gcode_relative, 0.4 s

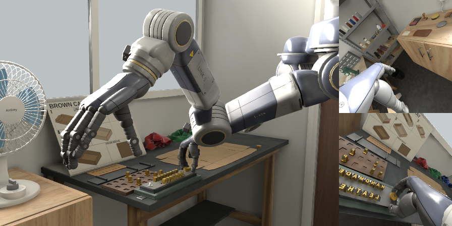R 439 -207 46, 1 -1 -100, 71 -70 1, 30, tips 15 25 125, 24 72 126, 6 68 125, -10 40 66, -22 39 59. L 523 456 263, 0 0 -100, -77 -64 0, 96, tips 15 12 123, 21 -106 124, 4 -106 125, -13 -107 122, -28 -104 102. Base. Camera 337 976 406, 15 -98 -13, -99 -15 1

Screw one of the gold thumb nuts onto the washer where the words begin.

T1 G91 G1 X-9.6 Y-13.8 Z-0.3 A0.0 B0.0 C0.0 S23.7
T1 M100 (index) -0.3 -1.5 -0.5
T1 M100 (middle) 0.9 6.8 2.9
